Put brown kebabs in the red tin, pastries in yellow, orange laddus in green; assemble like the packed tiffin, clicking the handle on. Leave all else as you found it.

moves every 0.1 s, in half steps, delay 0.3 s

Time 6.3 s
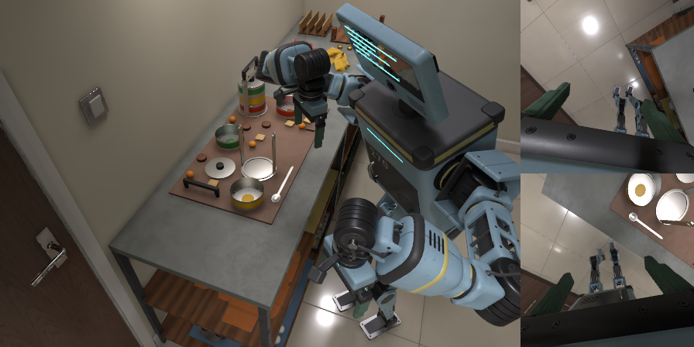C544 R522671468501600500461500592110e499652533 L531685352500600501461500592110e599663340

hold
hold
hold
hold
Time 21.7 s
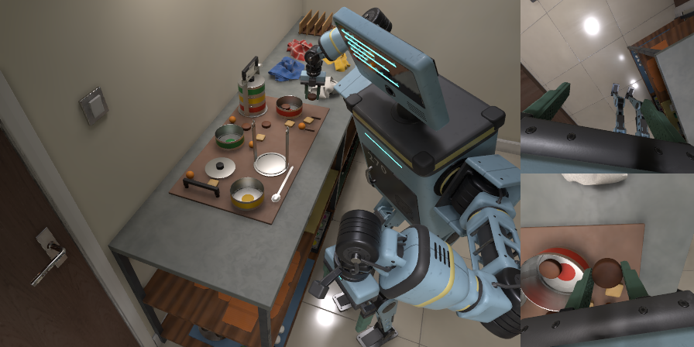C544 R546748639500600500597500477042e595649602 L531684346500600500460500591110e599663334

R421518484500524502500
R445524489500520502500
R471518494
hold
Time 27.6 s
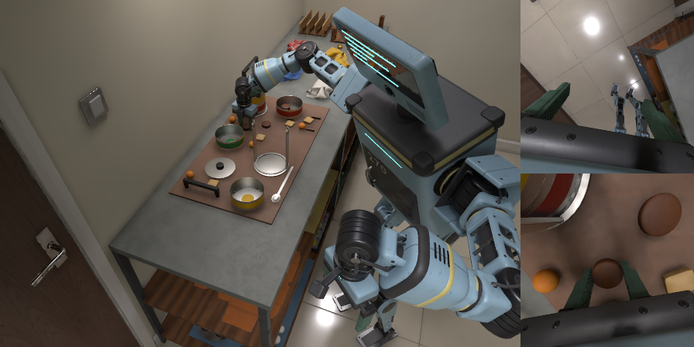C544 R469768610500600500586500449043e537679602 L531684346500600500460500591110e599663334

hold
R500472500500504500500
R504442499500510500500
R519424496500520500500
R537422493500528500500
R560436490500532500500e559432512
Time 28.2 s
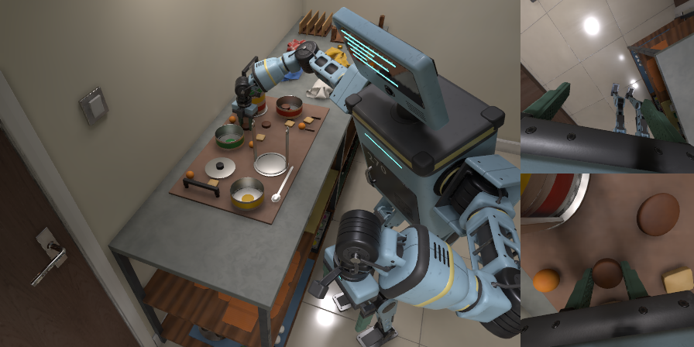C544 R469766609500600500585500448042e538678603 L531685346500600500460500591110e599663334

R582456487500534500500
R595476486498534500500
R600490489498534500500
R601496499498534498500
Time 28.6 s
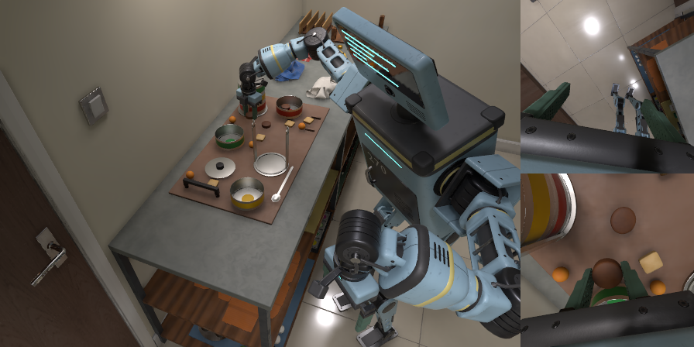C544 R477750608500600501574501432042e548665605 L531684346500600500460500591110e599663334

R599498515500534498500e564452488
R590500536500534500500e562466490
R582500553498534500500e554476491
R567500571500534500500e543488496
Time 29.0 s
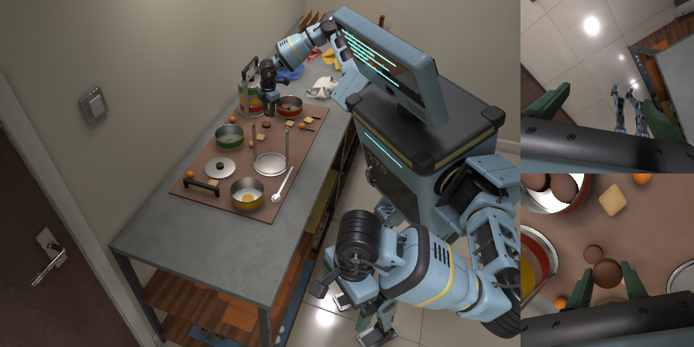C544 R499746606500600500553500415042e563650604 L531685346500600500460500591110e599663334

R557502586500534498500
R550504591500534498500
R546508591500534500500
R536518575500530500500
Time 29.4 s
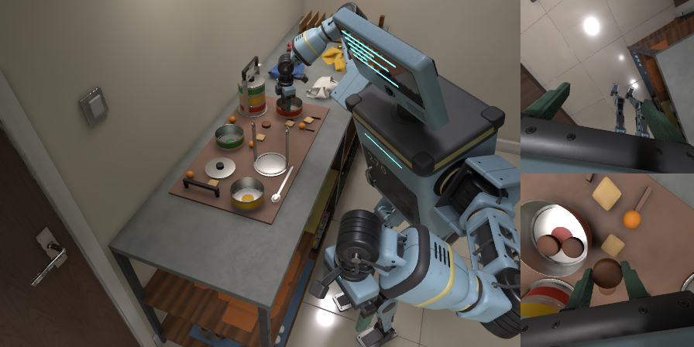C544 R517746617499600500529500404042e575644602 L531684346500600500460500591110e599663334

R525526554502522498500
R512518528502512498500
R503506508
hold
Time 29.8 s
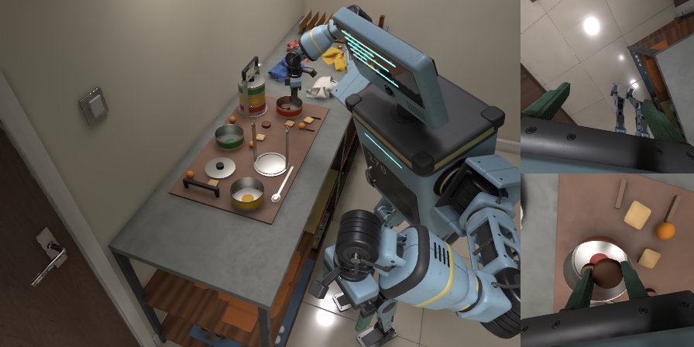C544 R527749636500600499504499400042e578647604 L531684346500600500460500591110e599663334

hold
R500522498
R498544498
R498554500e488532513
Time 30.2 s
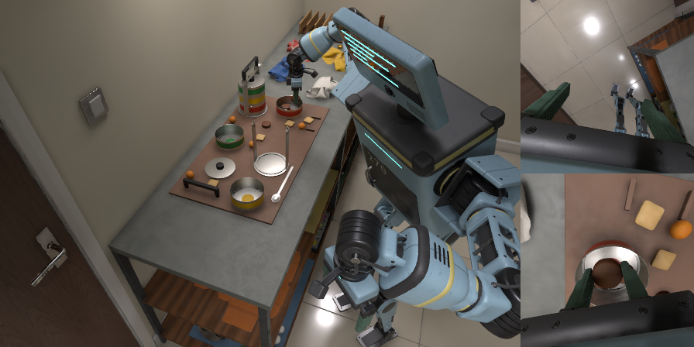C544 R529751640500600500499500400042e577649604 L531684346500600500460500591110e599663334

R500552500
R500542500
R500532500
R500520500
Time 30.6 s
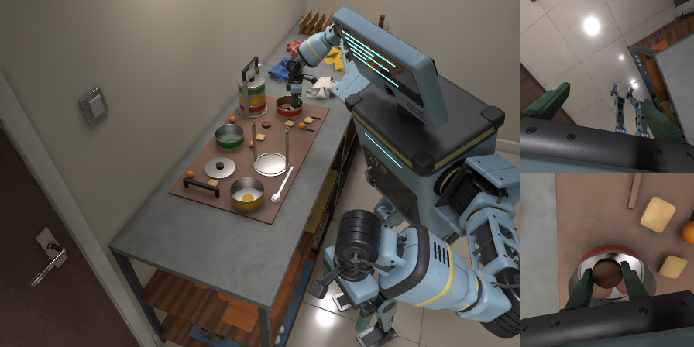C544 R528760640500600500499500400042e575653606 L531684346500600500460500591110e599663334

R500510498500500500509
hold
hold
hold
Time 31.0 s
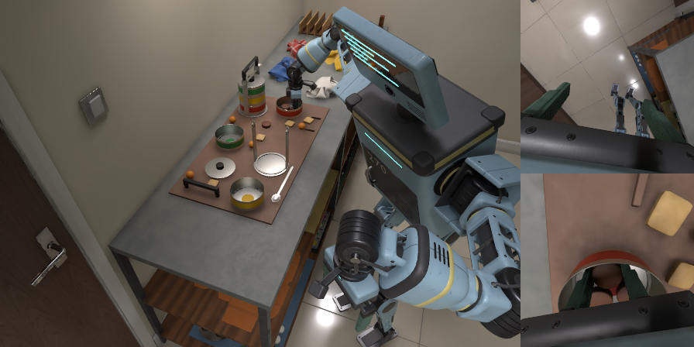C544 R528767639500600500499500400043e572658608 L531685346500600500460500591110e599663334

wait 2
R500472500
R500444500
R498436498500498500500
R495442495500494500500
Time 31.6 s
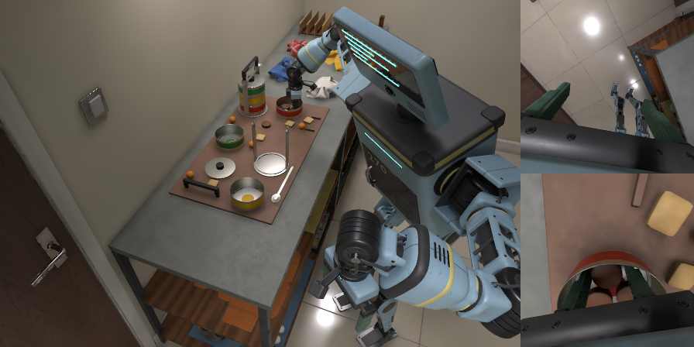C544 R528766639501600500499500400051e572658608 L531684346500600500460500591110e599663334

R478460485500486500500
R461480473498476500507
R449492461498468500500
R443496456500464500500e479510503
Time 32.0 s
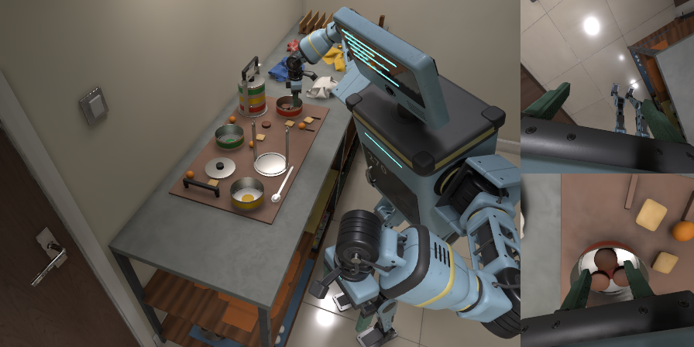C544 R528753639500600501502501400051e576650605 L531684346500600500460500591110e599663334

R440498454500464500500
R439498456500464502500
R439500456500462502500
R440502454500462500500
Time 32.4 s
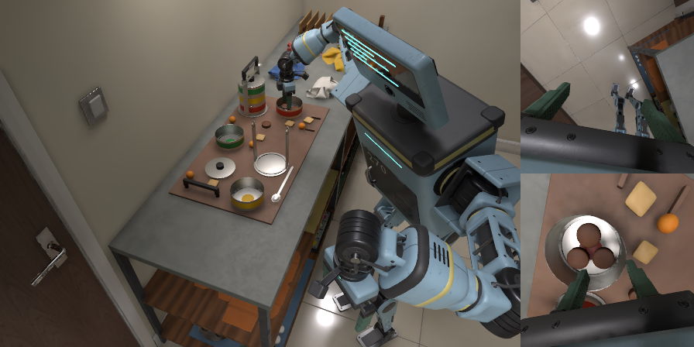C544 R516751630500600500527500404058e573650605 L531685346500600500460500591110e599663334

R440504454500464500500
R441504456500464500500
R450508463500470500500
R465510473500478500500
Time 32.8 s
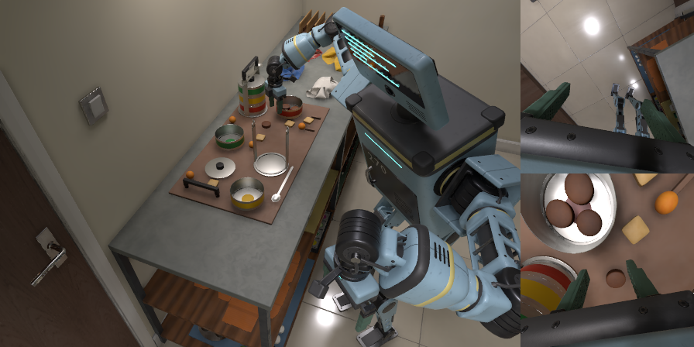C544 R502751620500600500553500415058e566653606 L531684346500600500460500591110e599663334

R482506485500488500500
hold
R500500500
hold
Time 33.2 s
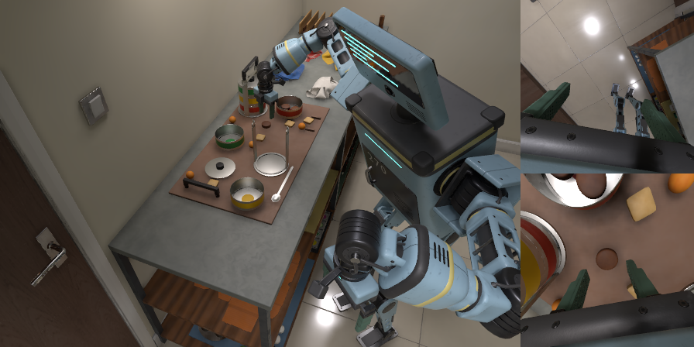C544 R493753613500600501569500428058e558658606 L531684346500600500460500591110e599663334

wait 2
R500520502
R500542502
R500552502e485530504
R500550500500498500497e486526502
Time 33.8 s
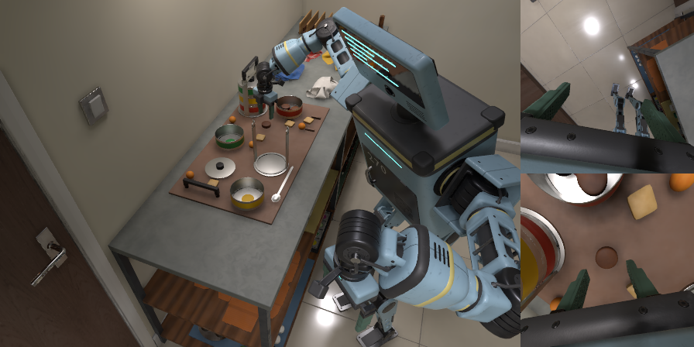C544 R493753612500600501569500428058e558658606 L531684346500600500460500591110e599663334

R500540500500498502496
R500530500
R500518500500500500497
R500510500
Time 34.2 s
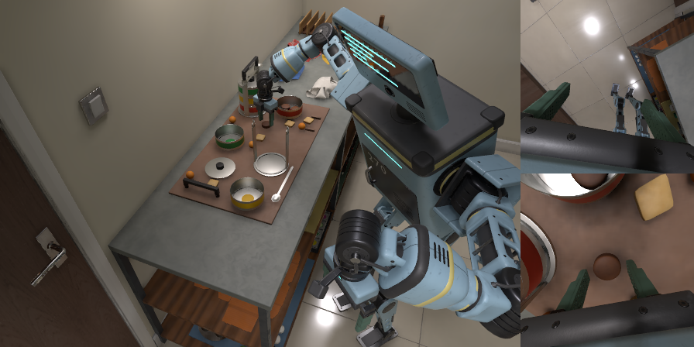C544 R493764613500600500570500429054e554663607 L531685346500600500460500591110e599663334

R500502500500500500497
hold
R500500500500500500497
R500500500
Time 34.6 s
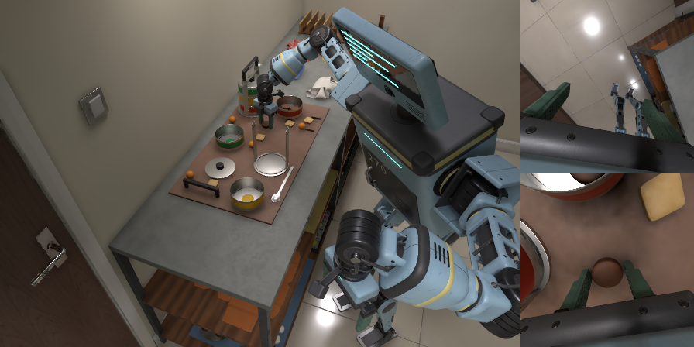C544 R492768613500600500570500429048e552665606 L531684346500600500460500591110e599663334

R500500500500500500497
hold
hold
hold
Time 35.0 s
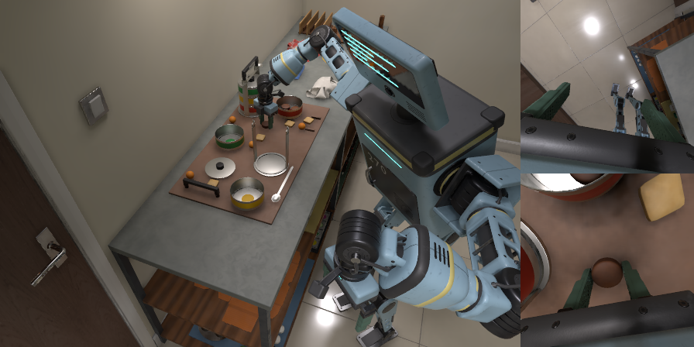C544 R492768613500600500570500429043e552665606 L531684346500600500460500591110e599663334

R500474500500498500500
R502446502500492500500
R513428512500484500500
R523424521500478500500
R536436533498474500500e552470501
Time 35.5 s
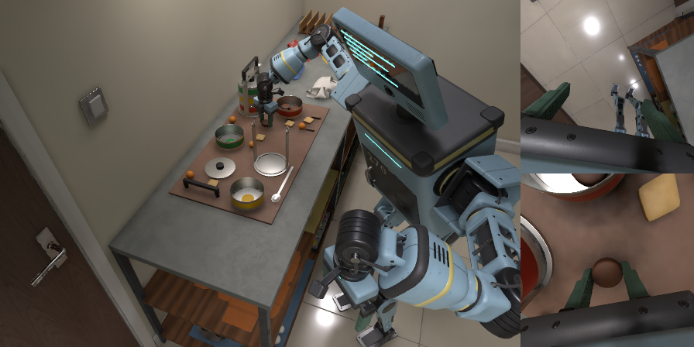C544 R493764613500600500571500430042e553664606 L531684346500600500460500591110e599663334

R548454547498474500500e554478501
R561474559500474500500e552484501
R568488566500472498500e551488499
R572498568500472498500e546498500
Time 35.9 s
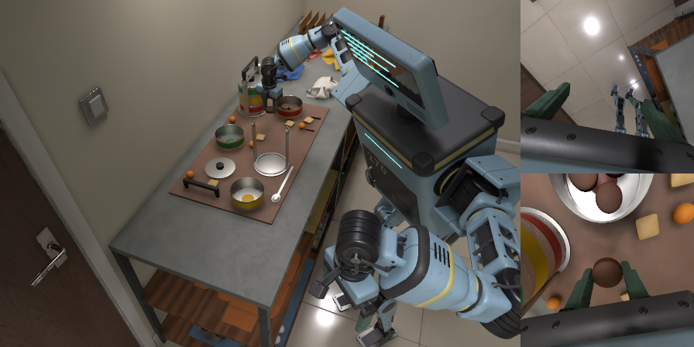C544 R499749618500600500582500443042e563656606 L531684346500600500460500591110e599663334

R570508566500472500500
R555520554500474500500
R539526538500480500500
R520518519500488498500
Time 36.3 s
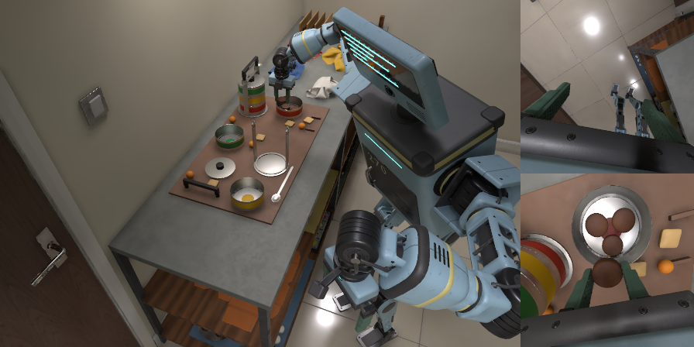C544 R514747633500600500592500461042e574654606 L531685346500600500460500591110e599663334

hold
hold
hold
R500516500
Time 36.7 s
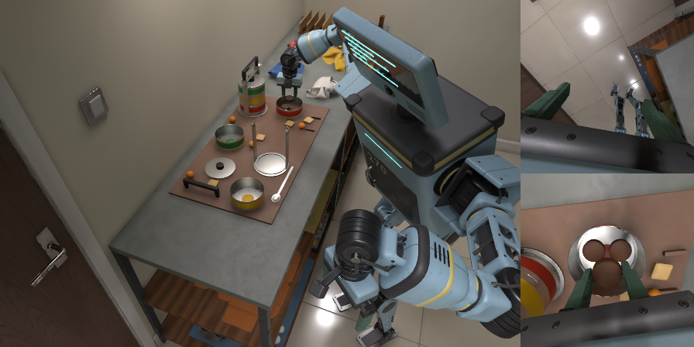C544 R521751640500600500596500473042e578657607 L531684346500600500460500591110e599663334

R498532500
R498538500
R500536500
R500528500
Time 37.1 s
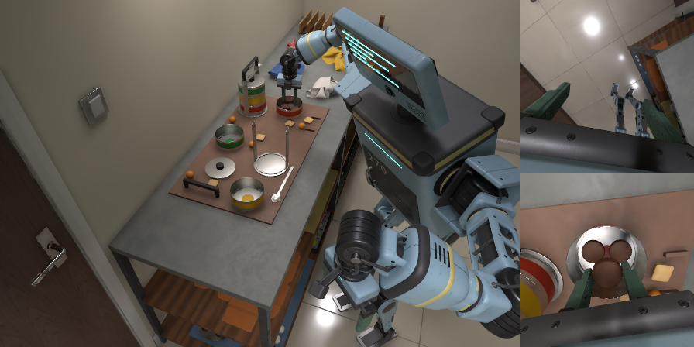C544 R521753639501600500596499473042e577657607 L531684346500600500460500591110e599663334

R500522500
R500514498
R500508500500500502508
hold
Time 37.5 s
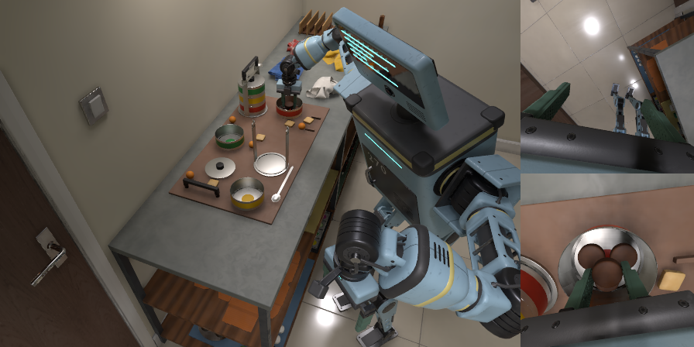C544 R521760640501600500596500473042e574660608 L531684346500600500460500591110e599663334

hold
hold
hold
hold
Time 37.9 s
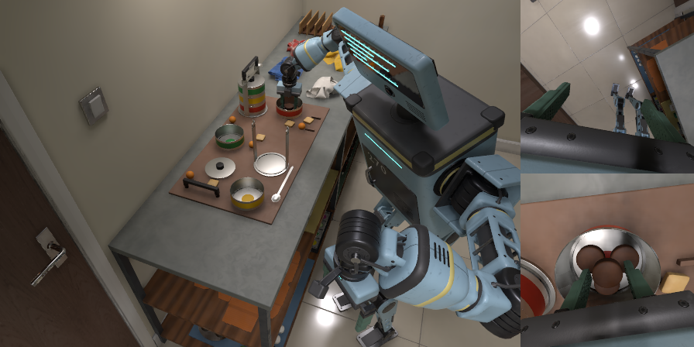C544 R521762640500600500596500473050e574661608 L531684346500600500460500591110e599663334

R500476500e514492498
R502452498e523482495
R509450491500506500500e525476493
R519462480500512500503
R539476461500520500500
R558488443500526500500
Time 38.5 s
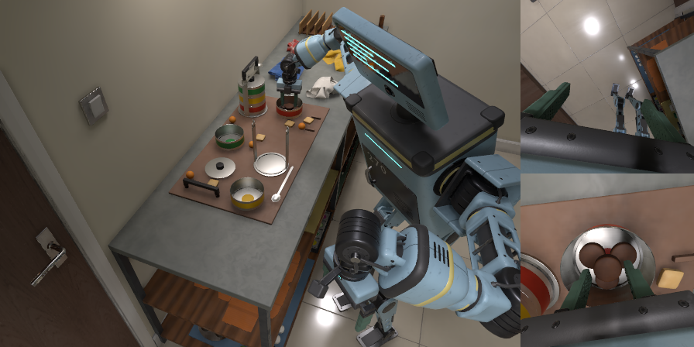C544 R521757639500600500596500473050e577659608 L531684346500600500460500591110e599663334

R567496432500530500500
R568502430500530500500
R558508441498526500500e529468478
R542512457498522500500e520482487
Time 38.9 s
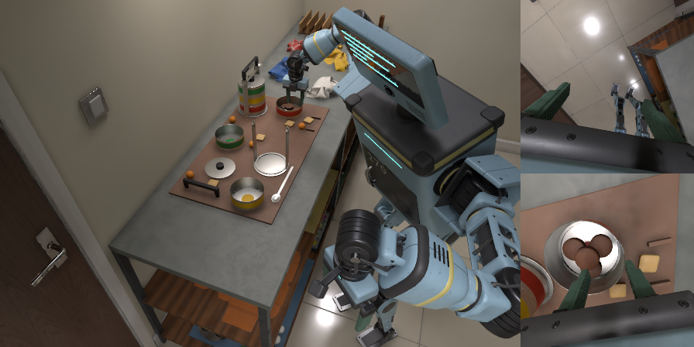C544 R529751631500600500591500459053e585650604 L531684346500600500460500591110e599663334

R523510477
hold
hold
hold
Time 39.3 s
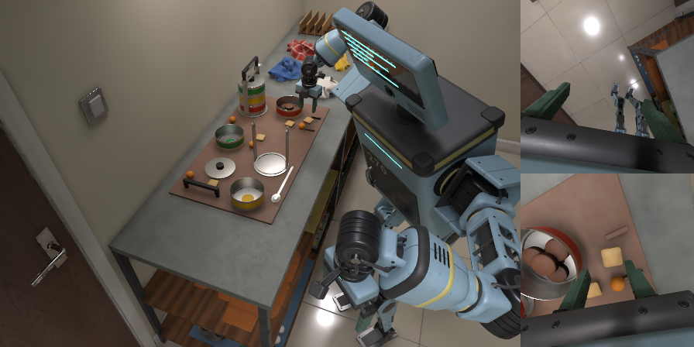C544 R542752618500600500581500442053e591642599 L531685346500600500460500591110e599663334

R498522500500502500500
R500544502
R500552502
R498550500500500500497
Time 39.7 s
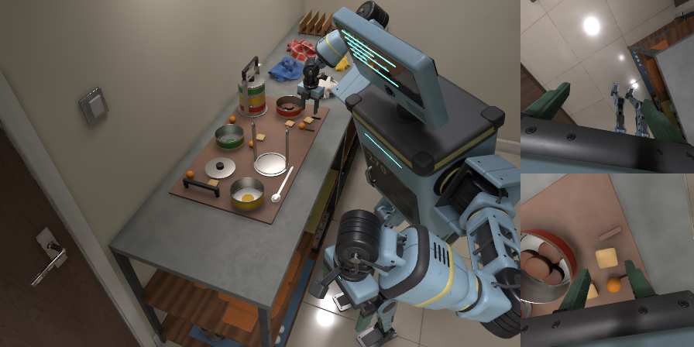C544 R543753617500600500581500441053e592642599 L531685346500600500460500591110e599663334

R500542500
R500532500500500500497
R500518500
R500508500500500500497
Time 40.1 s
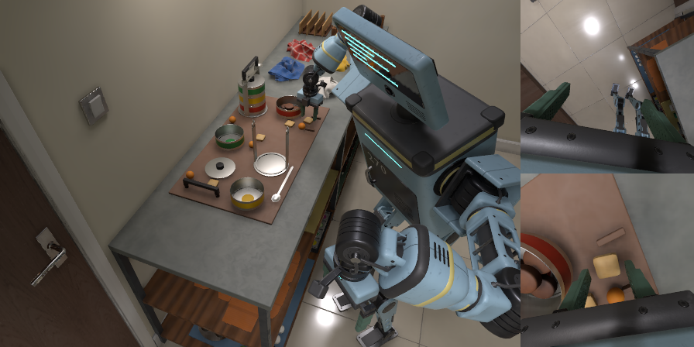C544 R542763618500600500580500440050e586647603 L531684346500600500460500591110e599663334

hold
hold
R500500500500500500497
hold
